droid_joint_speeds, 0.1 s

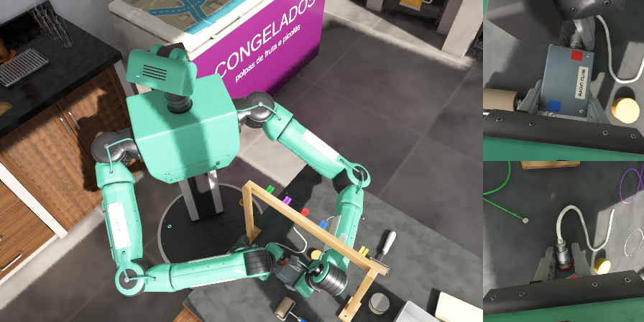R joints 65 7 -75 89 -95 79 -135, 491 160 832, -25 42 -87, -46 74 49, 27. L joints 61 37 -62 86 -84 105 -102, 564 195 826, -43 -26 -86, -51 86 0, 60. Torso joints 561. Base. Camera 939 -44 2047, -58 15 -80, 32 94 -6

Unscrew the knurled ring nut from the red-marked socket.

[-0.60, 0.12, 0.55, -0.19, 0.63, -0.25, -0.75, 0.76, 0.00, 0.00, 0.00, 0.00, 0.00, 0.00, 0.00, 0.55, 0.000, 0.000, 0.000, 0.00]
